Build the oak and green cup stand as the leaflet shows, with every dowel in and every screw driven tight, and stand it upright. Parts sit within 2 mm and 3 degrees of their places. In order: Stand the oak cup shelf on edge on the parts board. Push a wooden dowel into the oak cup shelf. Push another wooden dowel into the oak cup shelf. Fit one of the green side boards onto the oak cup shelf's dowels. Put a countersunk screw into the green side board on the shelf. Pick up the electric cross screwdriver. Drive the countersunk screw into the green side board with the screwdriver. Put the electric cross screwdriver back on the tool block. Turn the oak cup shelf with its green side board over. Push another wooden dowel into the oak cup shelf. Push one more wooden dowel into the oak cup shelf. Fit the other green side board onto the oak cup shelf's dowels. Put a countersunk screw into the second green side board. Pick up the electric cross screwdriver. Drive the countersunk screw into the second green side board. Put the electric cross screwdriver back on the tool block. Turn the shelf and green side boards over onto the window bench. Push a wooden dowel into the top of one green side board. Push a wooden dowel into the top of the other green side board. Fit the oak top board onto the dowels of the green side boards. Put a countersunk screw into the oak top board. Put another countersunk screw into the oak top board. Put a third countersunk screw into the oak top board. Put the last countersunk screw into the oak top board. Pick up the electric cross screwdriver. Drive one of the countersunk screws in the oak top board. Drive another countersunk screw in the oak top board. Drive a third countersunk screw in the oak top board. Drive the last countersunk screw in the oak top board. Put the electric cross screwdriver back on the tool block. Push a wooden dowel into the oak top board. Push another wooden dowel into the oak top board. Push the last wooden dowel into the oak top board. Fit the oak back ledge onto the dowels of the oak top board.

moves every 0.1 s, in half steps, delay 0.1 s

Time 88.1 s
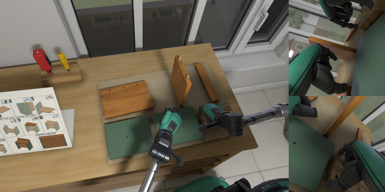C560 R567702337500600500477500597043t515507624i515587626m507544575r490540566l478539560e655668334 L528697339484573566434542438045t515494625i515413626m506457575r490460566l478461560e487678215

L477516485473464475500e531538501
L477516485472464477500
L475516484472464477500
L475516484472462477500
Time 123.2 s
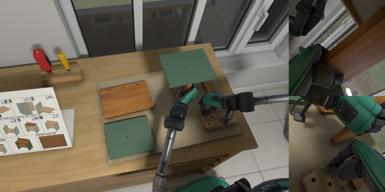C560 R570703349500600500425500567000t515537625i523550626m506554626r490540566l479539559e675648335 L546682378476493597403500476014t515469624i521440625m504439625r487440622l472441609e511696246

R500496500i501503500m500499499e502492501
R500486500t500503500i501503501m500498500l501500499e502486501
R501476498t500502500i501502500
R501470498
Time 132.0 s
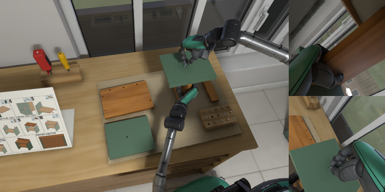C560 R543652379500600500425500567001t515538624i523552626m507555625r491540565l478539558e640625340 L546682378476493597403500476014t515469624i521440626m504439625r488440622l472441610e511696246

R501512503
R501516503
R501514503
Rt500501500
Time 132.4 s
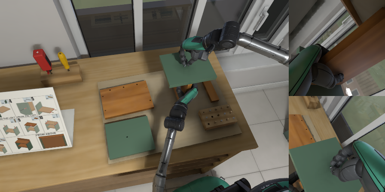C560 R543654380500600500425500567001t515538624i523552626m507555625r491540565l478539558e641626340 L546682378476493597403500476014t515469624i521440626m504439625r488440622l472441610e511696246

Rt500499500i500501500m500501500
R498500499t500498500i500502500m500502500 Lt502488496i500505498m500502499r500501500l501503499
Rt500498500i500503500m500503500
Rt500497500i500503500m500503500
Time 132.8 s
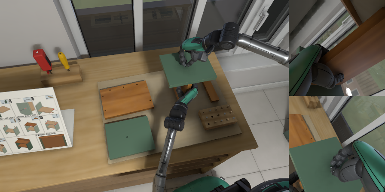C560 R543655380500600500425500567003t515536624i523554625m507556625r491540565l478539558e641627340 L546682378476493597403500476014t515469624i521440625m504439625r488440622l472442610e511696246

Rt500494500i500508500m500506500
Rt500496500r500500501l500500501
hold
hold
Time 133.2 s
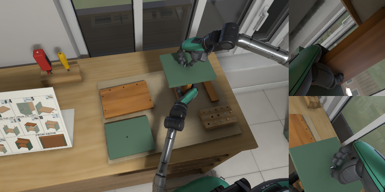C560 R543655380500600500425500567015t515532624i523561625m507562625r491540565l478539558e641627340 L546682378476493597403499476014t515469624i522440625m504439625r488440622l472442609e511696246

R500496500l501500501
R500482500
R500462500
R500442500
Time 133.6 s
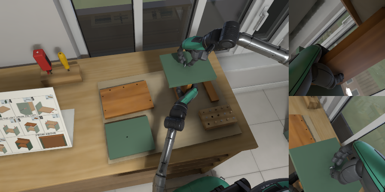C560 R543653380500600500425500567016t515531624i523562625m507562625r491540566l479539559e641627340 L546682378476493597403499476014t515469624i522440625m504439625r488440622l472442609e511696246

R500436500
R500456500
R500482500
hold
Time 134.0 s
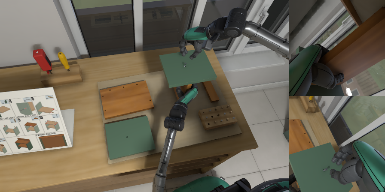C560 R543642380500600500425500567016t515531624i523562625m507562625r491540566l479539559e638622339 L546682378476493597403500476014t515469624i522440625m504439625r488440622l472442609e511696246

hold
hold
hold
R505510482514482500500
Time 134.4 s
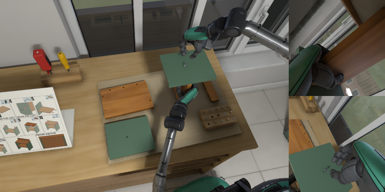C560 R543642380500600500425500567016t515531624i523562625m507562625r491540566l479539559e638622339 L546682378476493597403499476014t515469624i522440625m504439625r488440622l472442609e511696246

R508520462526464500500
R512526453533454500500e562522507
R511526454533454500500e560518503
R512528456531456501500
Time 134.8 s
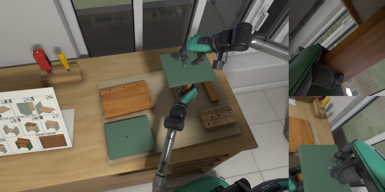C560 R544646374498599516413491549016t515531624i523562625m507563625r491540566l479539559e646625341 L546682378476493597403499476014t515469624i522440625m504440625r488440622l472442609e511696246

R510528459529458500500
R508532469522468500500
R505536482513480502500
R501534491
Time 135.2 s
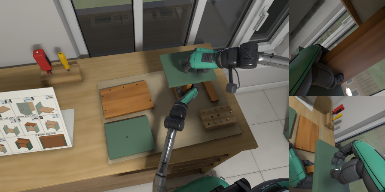C560 R546653366490593535403483518016t515531624i523562625m507563625r491540566l479539559e656630341 L546682378476493597403499476014t515469624i522440625m504440625r488440622l472442609e511696246

R499528497
R500522500
R500516500
R500514500
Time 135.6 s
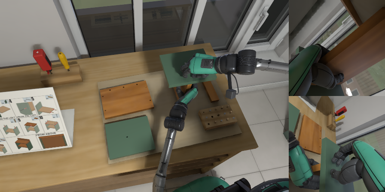C560 R546657366488592537403482515015t513532624i523562625m507563625r491540566l479539559e658633341 L546682378476493597403499476014t515469624i522440625m504440625r488440622l472442609e511696246

R501514503499500497500t503498501
R499512504
hold
Rt504496501 Lt501491498i499503500m500501500l500501500
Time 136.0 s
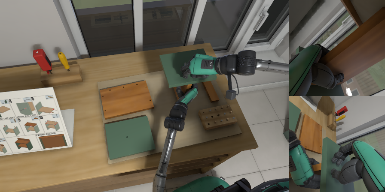C560 R546657365489592537403483515014t513533624i523562625m507563625r491540566l479539559e658633341 L546682378476493597403499476014t515469624i522440625m504440625r488440622l472442609e511696246

Rt505496502 Lt500497499i500501500m500501500
Lt500501500i500499500m500499500r500499500l500499500
Rt506496502 Lt500501500r500498500l500499500
Rt506495501 Lt500501500i500498500m500497500r500497500l500498500
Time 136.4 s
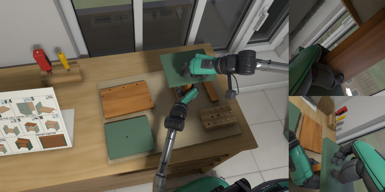C560 R546657365489592537403483515014t513533624i523562625m507563625r491540566l479539559e658633341 L546682378476493597403500476017t515471624i521439626m504439625r488440622l472441610e511696246

Rt506495501 Lt500502500i500497500m500497500r500497500l500497500
Rt506495501 Lt500506500i500493500m500493500r500493500l500493500
Lt500510500i500488500m500489500r500489499l500485500
R499514502t507494502 Lt500514500i500484500m500485500r500484499l499485500
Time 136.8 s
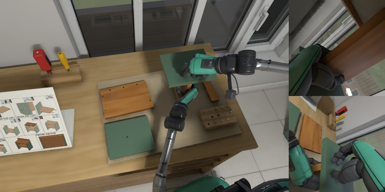C560 R546657366489592537403483515014t514533624i523562625m507563625r491540566l479539559e658633341 L546682378476493597403500476026t515475624i521434625m504434625r488434622l472436610e511696246

Lt500511500i500487500m500487500l500484500
Lt500507500r500491500
Ll501494499
Rt508494501
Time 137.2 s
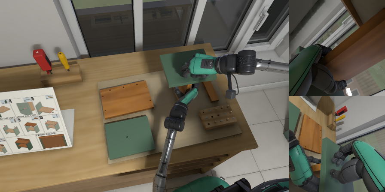C560 R546657366489592537403483515015t514532624i523562625m507563625r491540566l479539559e658633341 L546682378476493597403500476053t515487624i521419626m503419625r488419621l472418610e511696246

hold
Rt508493501 L501502496
L507502471
Rt508493502 L514502442
